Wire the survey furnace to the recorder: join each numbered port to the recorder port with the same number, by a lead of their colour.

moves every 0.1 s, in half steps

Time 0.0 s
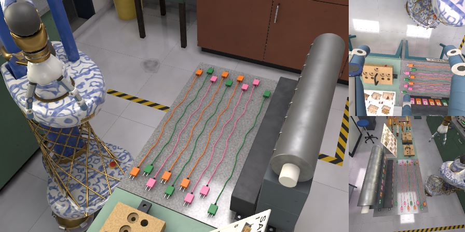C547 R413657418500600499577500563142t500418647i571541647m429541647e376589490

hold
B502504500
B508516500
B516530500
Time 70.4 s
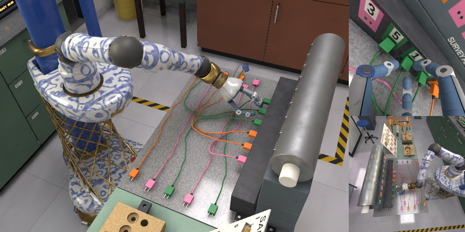C547 R562720466578550463472476407033t500474646i520511645m479513646e459642451

R432464472496526505500i502501501e477456502
R438478421492536503500e474470494
R443490393492538503500e475482488
R444494385492538503500e476488484
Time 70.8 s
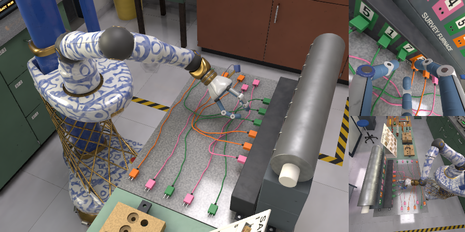C547 R548715453567550445453472416034t500474646i522512646m478513646e453635449

R447496384494540504500e478492485
R448496382496540505500e477496482
R450496383497538507500
R448496382500538509500
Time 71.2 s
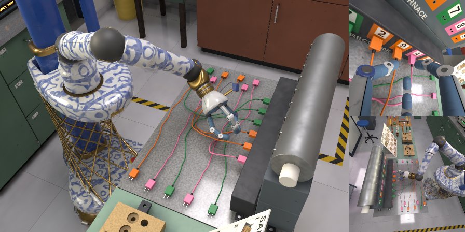C547 R537714428548550428433467433034t500474646i522512646m478513646e448633446

R449496385504538511500
R450494383506538512500e480506482
R452494384506538512500e485514480
R453500389507536512500e492520480
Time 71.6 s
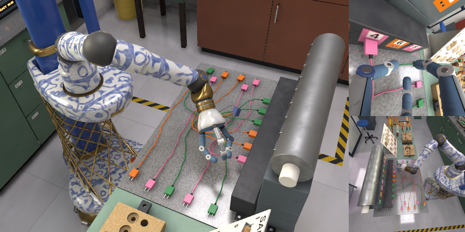C547 R525713403523556420420464452034t500474646i522512646m478513646e444634442

R464514409506530512500
R477530431503522508500
R491538458500514504500
R498536477499508502500
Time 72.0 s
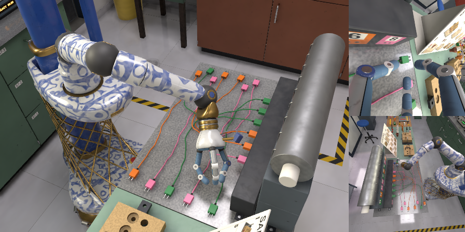C547 R519719388505559420415460465034t500474646i522512646m478513646e445641439

R500522491
hold
R500500500
hold
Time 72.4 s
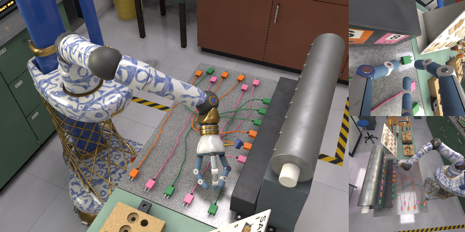C547 R519722386504559419415460467034t500474646i522512646m478513646e447643439

R501500498i501501500m499500500
R499502488500494504500
R497506474499488511500t500499500m499501500
R495510460499482515500
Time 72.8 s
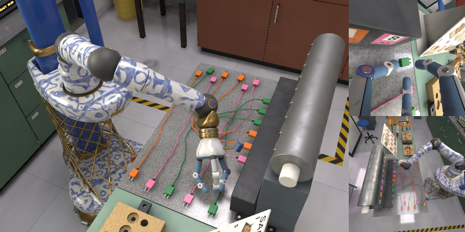C547 R519723383505559419419455462036t500474646i523513646m478513646e446644438

R496514454498480517500t500499500i501500500m499501500
R496518458498482514500
R497522470499486511500
R499524484499492506500
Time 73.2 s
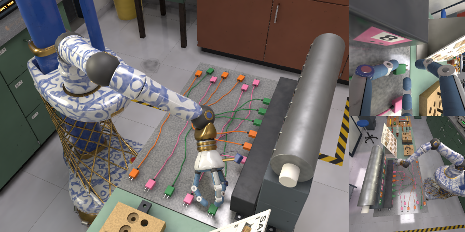C547 R518727375509559420429447454038t500473646i523513646m477514646e444646436

R498522495
R496514503
R491506505
R485500508
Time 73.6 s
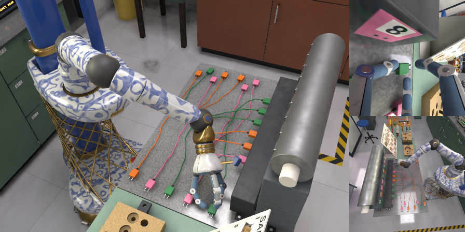C547 R517730375509559419429447453037t500474646i523513647m477514646e445648435

R479500512e484492492
R477500511
R478498509
R488486507500502500500
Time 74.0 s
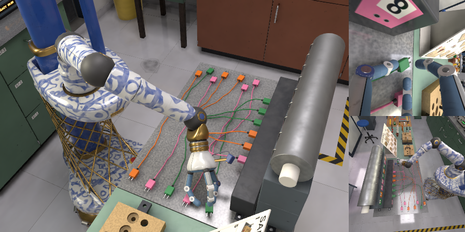C547 R512729377509559419429447453038t500474646i523513646m477514646e441645434

R498472508501506498500
R509470518501516494500m500499500
R518478527499526488500t500501500i499500500m501499500
R522484533501532485500t500503499i495498499m504497499
